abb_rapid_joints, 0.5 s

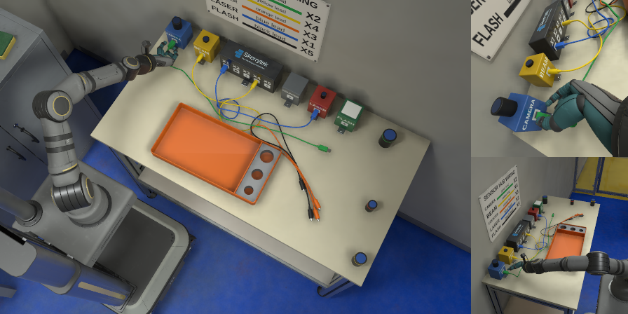R joints -44 50 -43 92 139 -1 10, 681 74 75, 87 38 -32, 15 -82 -55, 15, tips 12 20 105, 13 59 105, 5 37 62. Torso joints 533. Base. Camera -25 -666 1619, 28 20 -94, 50 -87 -3
MoveAbsJ [-44.2,49.7,-42.9,92.5,138.7,-0.6,9.6], vmax, fine, tool0;
g_MoveTo 15.0;
Set_thumb [12.5,20.1,104.6];
Set_index [12.7,58.7,105.2];
Set_middle [5.3,36.7,62.3];
Set_torso [532.8];
Set_base [0.0,0.0,0.0];

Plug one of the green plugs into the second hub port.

MoveAbsJ [-49.1,56.3,-43.8,83.7,135.1,-23.1,3.7], vmax, fine, tool0;
g_MoveTo 15.2;
Set_thumb [11.7,20.4,104.4];
Set_index [12.6,58.5,105.2];
Set_middle [5.2,36.8,62.5];
Set_base [0.0,0.1,0.0];
